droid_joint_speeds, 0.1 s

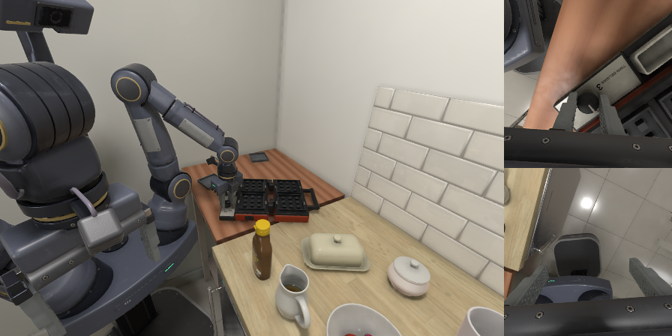R joints -20 17 11 71 -21 102 28, 423 -141 300, 0 0 -100, 0 -100 0, 110. L joints 90 -28 53 136 1 53 130, 207 320 51, -12 3 -99, 19 98 0, 28. Torso joints 502. Base. Camera 677 -189 568, -50 72 -48, 82 57 0

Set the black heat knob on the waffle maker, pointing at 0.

[0.00, 0.00, 0.00, 0.00, 0.00, 0.00, 0.00, 0.00, 0.07, 0.07, 0.10, 0.04, -0.04, -0.10, 0.06, 1.00, 0.000, 0.000, 0.000, 0.00]
